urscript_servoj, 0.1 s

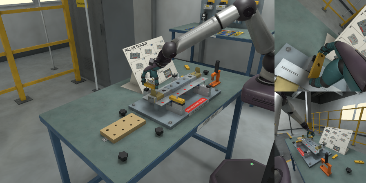R joints -57 42 -13 78 -30 39 69, 525 423 103, 0 0 -100, 100 0 0, 75, tips 16 3 125, 24 93 126, 7 93 125, -10 43 56, -22 42 51. Torso joints 685. Base. Camera -187 1208 591, 65 -62 -45, -70 -71 -4
servoj([-1.0030, 0.7315, -0.2271, 1.3628, -0.5234, 0.6887, 1.2117])
rq_move(57)
set_thumb([0.016, 0.003, 0.125])
set_index([0.024, 0.093, 0.126])
set_middle([0.007, 0.093, 0.125])
set_ring([-0.010, 0.043, 0.056])
set_little([-0.022, 0.042, 0.051])
set_torso([0.685])
set_base([0.000, 0.000, 0.0000])

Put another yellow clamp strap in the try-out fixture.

servoj([-1.0165, 0.7494, -0.2431, 1.3771, -0.5368, 0.6620, 1.2398])
rq_move(97)
set_thumb([0.016, 0.025, 0.124])
set_index([0.023, 0.081, 0.126])
set_middle([0.006, 0.082, 0.125])
set_ring([-0.010, 0.042, 0.056])
